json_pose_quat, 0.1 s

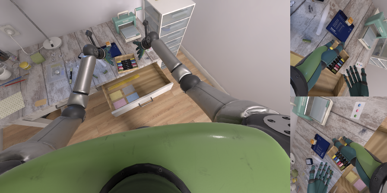R 707 1 892, 14 92 -35, 52 -37 -77, 48, tips 69 88 87, 34 145 95, 6 157 98, -23 148 94, -49 122 84. L 697 82 895, 36 -86 -35, -42 -49 77, 47, tips 68 -87 87, 34 -145 95, 6 -154 102, -23 -148 94, -49 -122 85. Camera 107 -10 1427, 39 -7 -92, -17 -99 0
{"right": {"position": [0.707, 0.001, 0.892], "rotation": [0.528, -0.802, -0.184, -0.209], "gripper": 0.048, "thumb": [0.069, 0.088, 0.087], "index": [0.034, 0.145, 0.095], "middle": [0.006, 0.157, 0.098], "ring": [-0.023, 0.148, 0.094], "little": [-0.049, 0.122, 0.084]}, "left": {"position": [0.697, 0.082, 0.895], "rotation": [0.499, 0.817, -0.088, 0.275], "gripper": 0.047, "thumb": [0.068, -0.087, 0.087], "index": [0.034, -0.145, 0.095], "middle": [0.006, -0.154, 0.102], "ring": [-0.023, -0.148, 0.094], "little": [-0.049, -0.122, 0.085]}}

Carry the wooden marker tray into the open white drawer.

{"right": {"position": [0.701, 0.006, 0.872], "thumb": [0.068, 0.087, 0.087], "index": [0.034, 0.146, 0.093], "ring": [-0.023, 0.147, 0.094], "little": [-0.049, 0.124, 0.081]}, "left": {"position": [0.693, 0.079, 0.873], "rotation": [0.499, 0.817, -0.089, 0.276], "index": [0.034, -0.146, 0.094], "middle": [0.006, -0.157, 0.097], "little": [-0.050, -0.123, 0.081]}}
